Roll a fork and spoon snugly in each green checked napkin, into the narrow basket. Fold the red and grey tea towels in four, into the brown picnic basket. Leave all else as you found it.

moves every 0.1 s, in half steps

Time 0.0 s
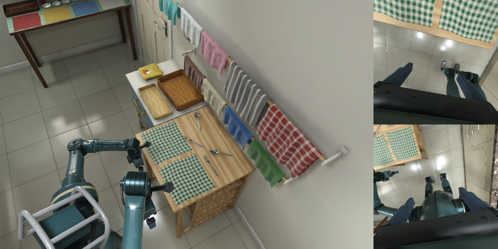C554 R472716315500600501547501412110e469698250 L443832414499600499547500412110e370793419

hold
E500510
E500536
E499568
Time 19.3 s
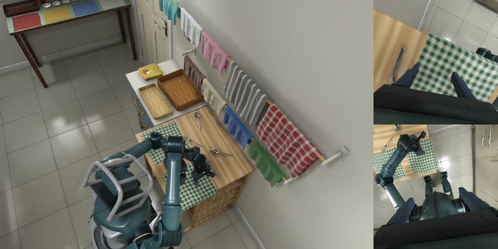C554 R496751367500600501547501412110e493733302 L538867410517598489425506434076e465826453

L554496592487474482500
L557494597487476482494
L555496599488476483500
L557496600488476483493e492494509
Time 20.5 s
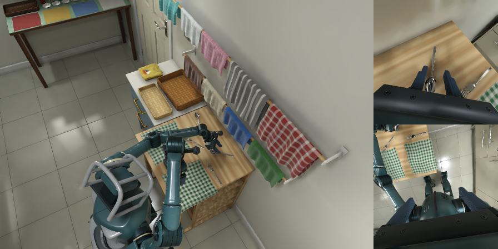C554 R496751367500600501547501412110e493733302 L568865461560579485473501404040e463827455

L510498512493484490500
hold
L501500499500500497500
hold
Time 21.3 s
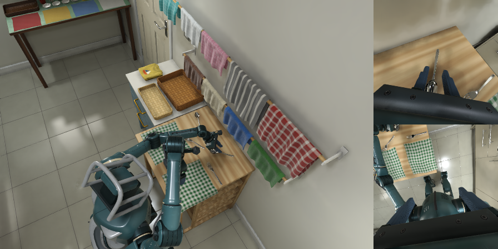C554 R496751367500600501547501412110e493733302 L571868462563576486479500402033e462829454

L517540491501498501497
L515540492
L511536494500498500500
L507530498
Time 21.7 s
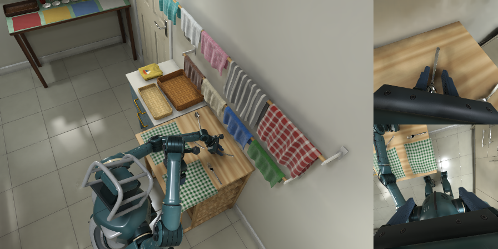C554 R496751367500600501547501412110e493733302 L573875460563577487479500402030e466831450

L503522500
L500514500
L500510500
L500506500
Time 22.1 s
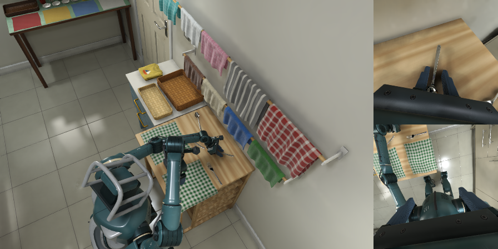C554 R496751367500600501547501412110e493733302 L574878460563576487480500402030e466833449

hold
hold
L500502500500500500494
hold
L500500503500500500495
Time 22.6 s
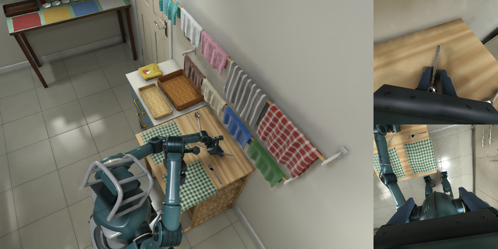C554 R496751367500600501547501412110e493733302 L574878460563576487480500402024e466833449

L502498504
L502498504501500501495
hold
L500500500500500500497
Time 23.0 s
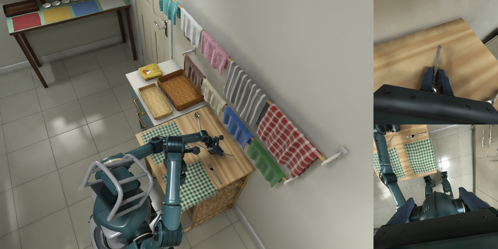C554 R496751367500600501547501412110e493733302 L574878461563577487480500402015e467832448

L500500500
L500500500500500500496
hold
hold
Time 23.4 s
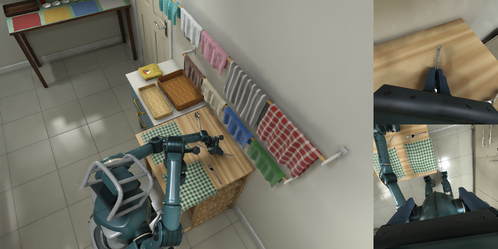C554 R496751367500600501547501412110e493733302 L574878461563577487480500402006e467832448

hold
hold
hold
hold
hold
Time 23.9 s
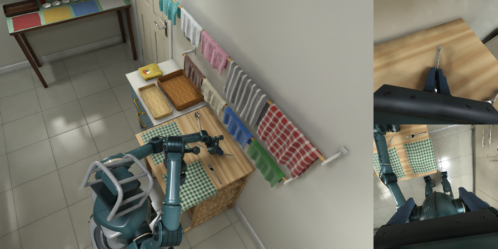C554 R496751367500600501547501412110e493733302 L574878461563577487480500402006e467832448

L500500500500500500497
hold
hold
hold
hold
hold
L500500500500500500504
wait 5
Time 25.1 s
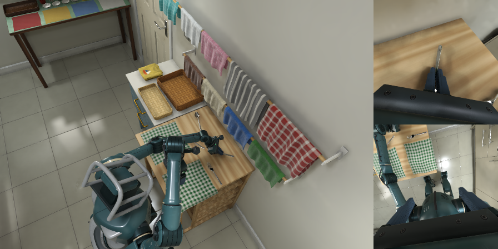C554 R496751367500600501547501412110e493733302 L574878461563577487480500402005e467832448

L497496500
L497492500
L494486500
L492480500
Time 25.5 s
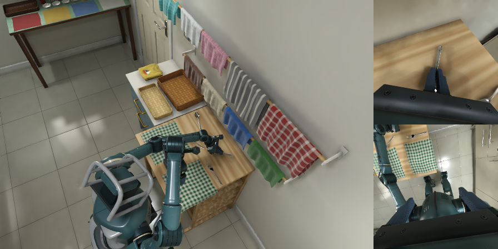C554 R496751367500600501547501412110e493733302 L573876460563577487480500402005e466832450

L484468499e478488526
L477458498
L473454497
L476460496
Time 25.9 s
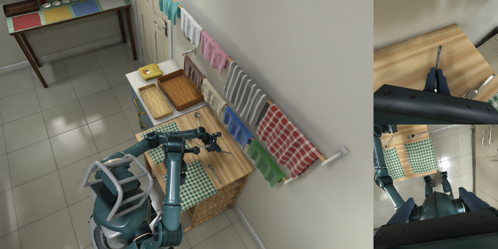C554 R496751367500600501547501412110e493733302 L569869460563577487480500402005e460830455

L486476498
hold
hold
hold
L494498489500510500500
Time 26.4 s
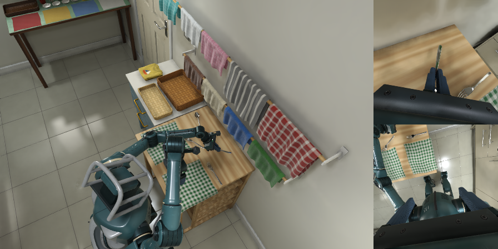C554 R496751367500600501547501412110e493733302 L567866460563577487480500402005e458829457

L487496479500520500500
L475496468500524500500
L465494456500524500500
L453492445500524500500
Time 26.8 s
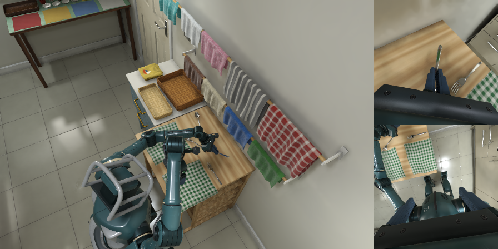C554 R496751367500600501547501412110e493733302 L563865455560577479466500406005e455831459

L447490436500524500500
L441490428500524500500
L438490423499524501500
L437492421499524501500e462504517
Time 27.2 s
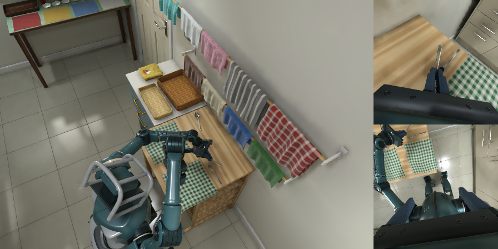C554 R496751367500600501547501412110e493733302 L551863441556577469451501413005e446834463

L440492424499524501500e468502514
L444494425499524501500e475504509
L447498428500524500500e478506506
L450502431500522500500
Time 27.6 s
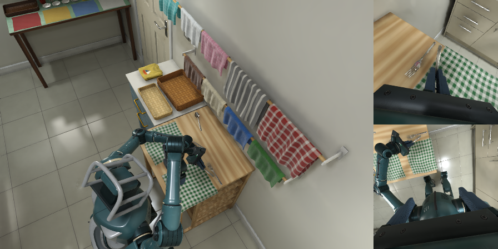C554 R496751367500600501547501412110e493733302 L537861423549577458435500424005e440834465

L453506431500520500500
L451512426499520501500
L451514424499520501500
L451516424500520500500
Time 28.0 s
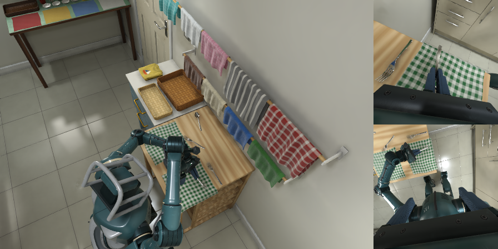C554 R496751367500600501547501412110e493733302 L527863407542577451424500434005e437837465

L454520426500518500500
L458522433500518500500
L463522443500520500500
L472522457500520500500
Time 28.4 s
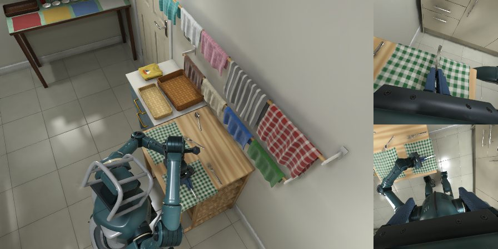C554 R496751367500600501547501412110e493733302 L518867393535577446416500446005e437840463

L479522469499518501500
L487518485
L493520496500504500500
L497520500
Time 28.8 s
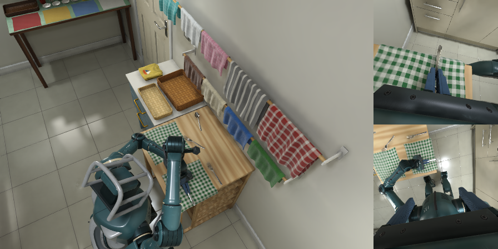C554 R496751367500600501547501412110e493733302 L515871389530576443412500453005e437843462

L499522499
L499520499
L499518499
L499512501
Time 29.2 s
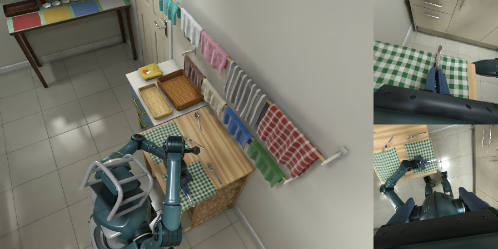C554 R496751367500600501547501412110e493733302 L514876389530576443412500453005e436844462

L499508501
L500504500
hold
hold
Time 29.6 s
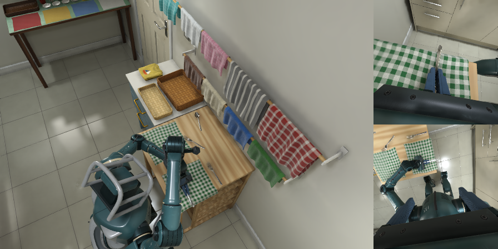C554 R496751367500600501547501412110e493733302 L514877389530576443412500453005e436845462

hold
L500500500500500500510
hold
hold
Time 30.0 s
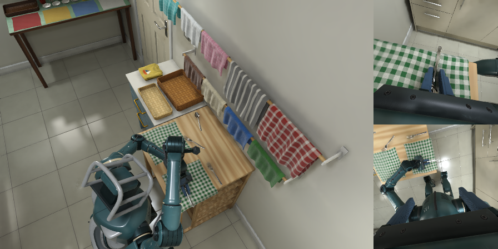C554 R496751367500600501547501412110e493733302 L514877389530576443412500453015e436845462

hold
hold
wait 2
L500500500500500500495
hold
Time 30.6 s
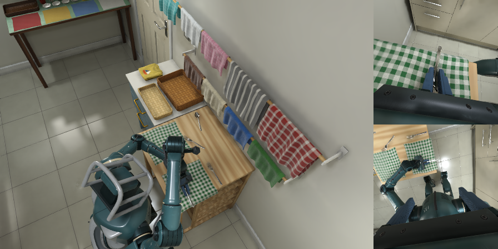C554 R496751367500600501547501412110e493733302 L514877389530576443412500453010e436845462

hold
L500500500500500500506
hold
hold
hold
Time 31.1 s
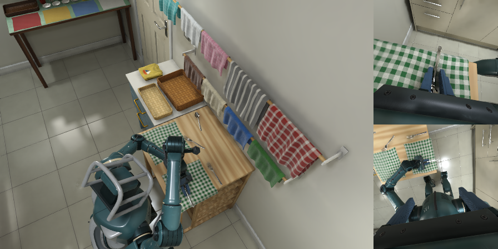C554 R496751367500600501547501412110e493733302 L514877389530576443412500453016e436845462

L500500500500500500504
hold
L500500500500500500504
hold
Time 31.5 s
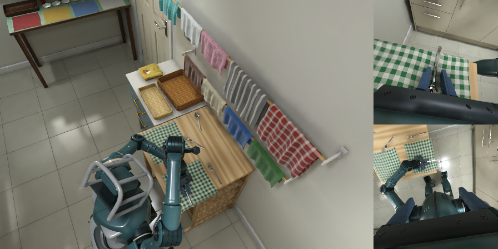C554 R496751367500600501547501412110e493733302 L514877389530576443412500453024e436845462

hold
hold
L499490501
L499476501500500500504
L499462504
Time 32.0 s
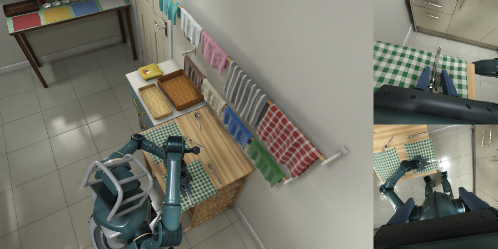C554 R496751367500600501547501412110e493733302 L514874389530576443412500453028e436844462

L497456506
L496460507
L496468507e503478511
L506484514504500501500
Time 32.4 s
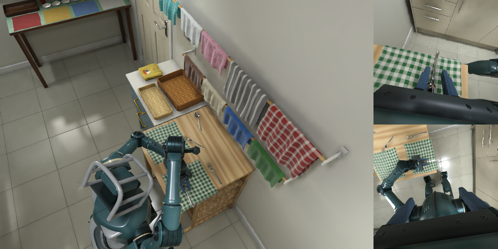C554 R496751367500600501547501412110e493733302 L513867390530577443412500453028e437840464

L519494521507500504503
L538500533509500505500
L554500542509500505500
L569500552509500505500
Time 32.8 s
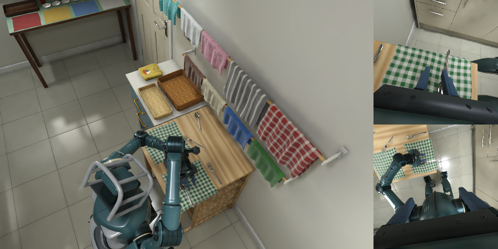C554 R496751367500600501547501412110e493733302 L522866398527581448412500453030e442837463

L580500559510500504500
L587500563510500504500
L590500562510500504500
L590502562510500504500
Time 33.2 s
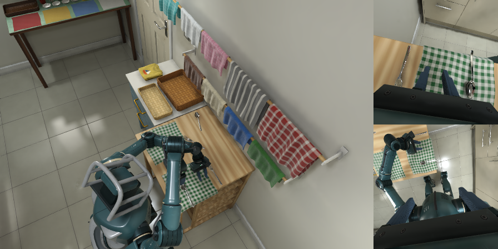C554 R496751367500600501547500412110e493733302 L541866411524585454412500453031e455833458

L585502558510498504500
L575502552510498504500
L564502546510500504500
L548502534510500504500
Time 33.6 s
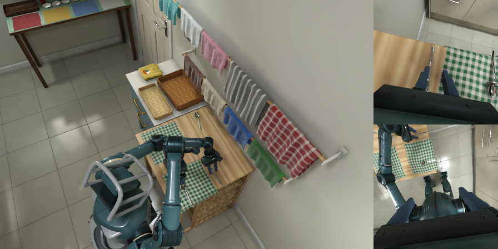C554 R496751367500600501547500412110e493733302 L556866422521589459412499453031e468826449

L530500523510498504500
L514500511
L504500504
hold
hold
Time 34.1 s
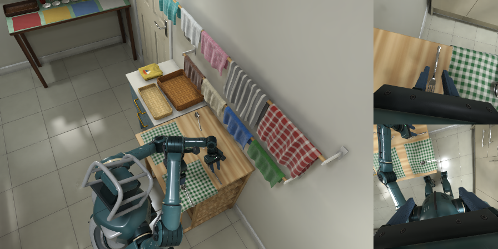C554 R496751367500600501547500412110e493733302 L559866424520590462412500453031e473823445

L500516497500500500497
L501532493500500500495
L501542493
L501544493
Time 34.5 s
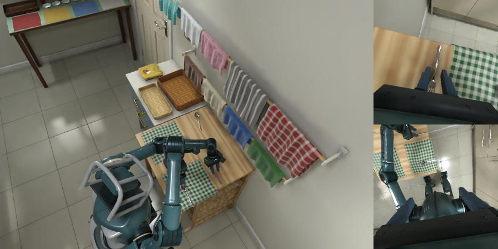C554 R496751367500600501547501412110e493733302 L559872423520590462412500453026e473826444

L500536494e498510496
L500524497
L500516500
L500512500
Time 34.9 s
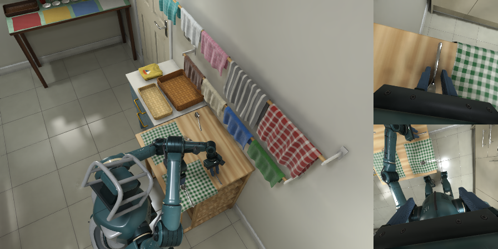C554 R496751367500600501547501412110e493732302 L559878422520590462412500453026e473828444

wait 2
L500500500
hold
L500500500500500500495
hold
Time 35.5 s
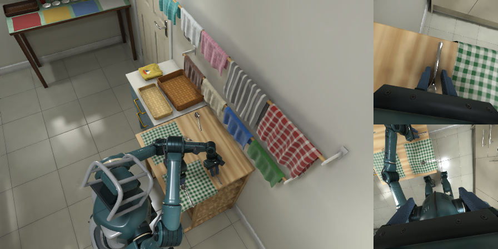C554 R496751367500600501547501412110e493732302 L559879422520590462412500453022e473828443

hold
hold
L500500500500500500495
hold
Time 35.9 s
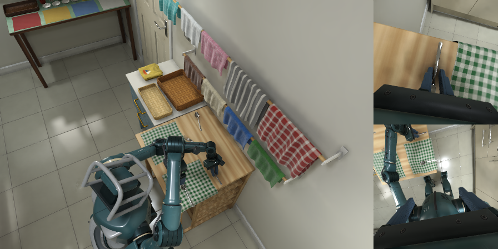C554 R496751367500600501547501412110e493732302 L559879422520590462412500453016e473828443

L500498500500500500494
hold
L500500500500500500497
hold
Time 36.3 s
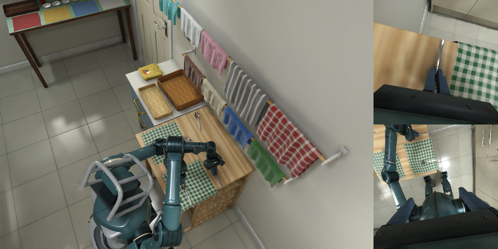C554 R496751367500600501547501412110e493732302 L559878422520590462412500453006e473828443

L500500500500500500497
hold
hold
L500500500500500500504
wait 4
L500494500
L497488500
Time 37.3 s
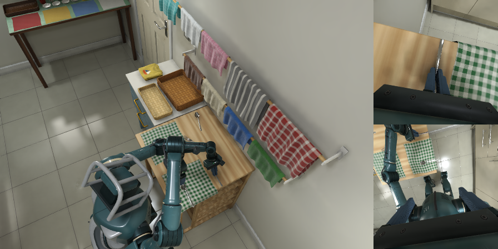C554 R496751367500600501547501412110e493732302 L559878422520590462412500453005e473828444

L496482499
L493478496
L486472489
L471468481
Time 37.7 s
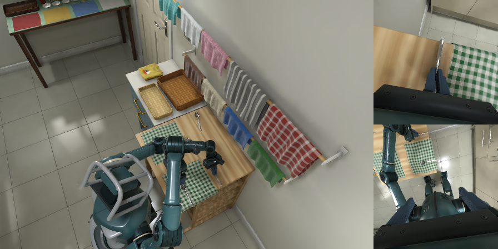C554 R496751367500600501547501412110e493732302 L557873421520591463412500453005e471827446

L451464467
L438464458
L432468452e457502539
L433478451
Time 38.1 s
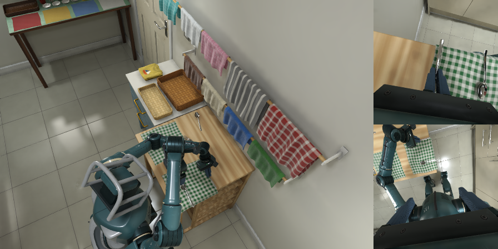C554 R496751367500600501547501412110e493733302 L545866413521591463412501452005e463828454

L436490451499502501500
L439502451
L439508451499502501500
L436512448500504500500
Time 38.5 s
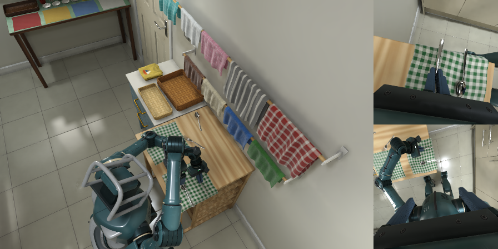C554 R496751367500600501547501412110e493733302 L532865403520591463412500453005e456831458

L439514448
L443516449
L449514455499502501500
L455512460e490504505
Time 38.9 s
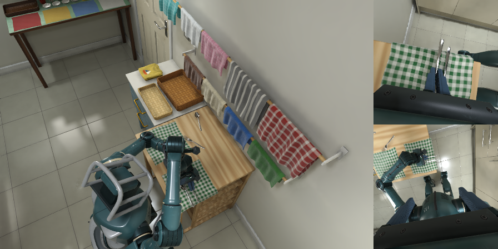C554 R496751367500600501547501412110e493733302 L520868392519591462411500455005e452834459

L467508471500502500500e494502503
L480506484500502500500
L491504492
L497502497
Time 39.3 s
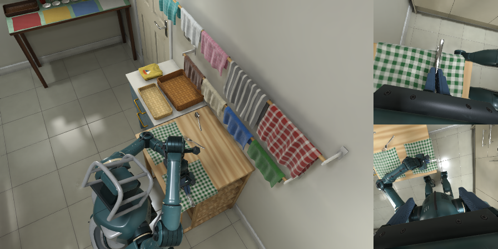C554 R496751367500600501547501412110e493733302 L514870388519591462410500456005e451835460

hold
hold
L499506504
L496512507
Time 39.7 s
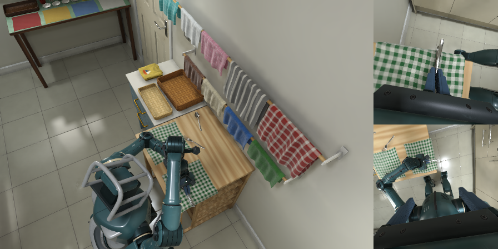C554 R496751367500600501547501412110e493733302 L514871389519591462410500456005e451835460

L495516509
L493516507
L496514504
L500512503
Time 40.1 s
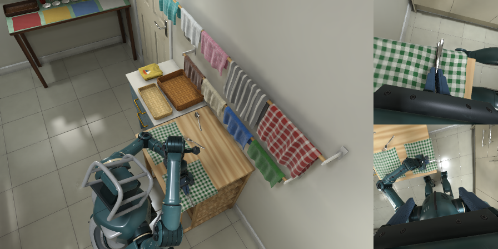C554 R496751367500600501547501412110e493733302 L513874390519591462410500456005e448836461

L501508501
L500504500
L500502500
hold
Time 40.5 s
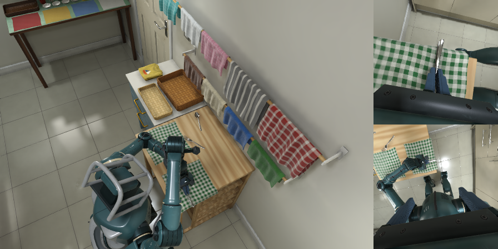C554 R496751367500600501547501412110e493733302 L513875390519591462410500456005e448837461

hold
hold
L500502500
L500504500
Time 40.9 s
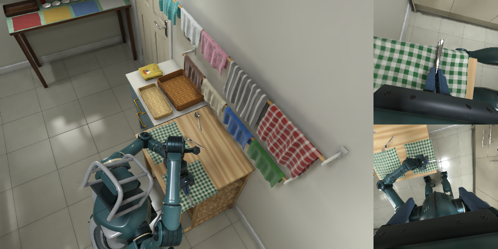C554 R496751367500600501547501412110e493733302 L513875390519590462410500456005e448837460

L500506500
hold
hold
L499506499500500500508
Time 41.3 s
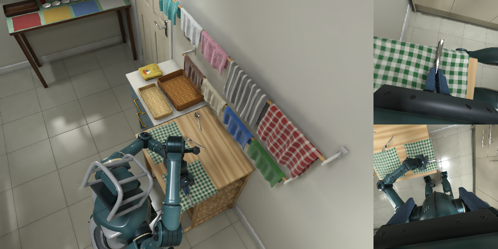C554 R496751367500600501547501412110e493733302 L513875390519590462410500456005e448837461

hold
L499506499501500501510
L500506500500500503504
hold
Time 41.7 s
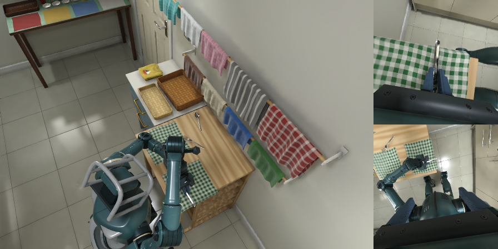C554 R496751367500600501547501412110e493733302 L513876390519591462410500456011e448837460

hold
L500500500500500500507
hold
hold
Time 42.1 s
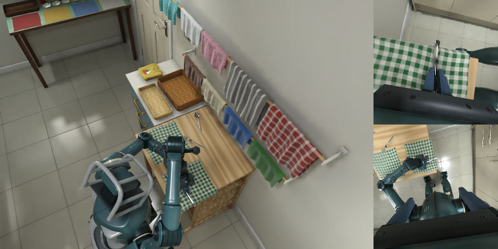C554 R496751367500600501547501412110e493733302 L513876390518591462410500456009e448837460

hold
hold
hold
L500500500500500500504
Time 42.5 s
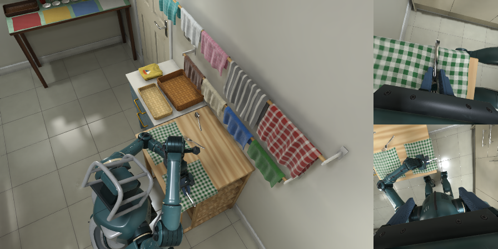C554 R496751367500600501547501412110e493733302 L513876390518591462410500456016e448837460

hold
L500500500500500500504
hold
hold
hold
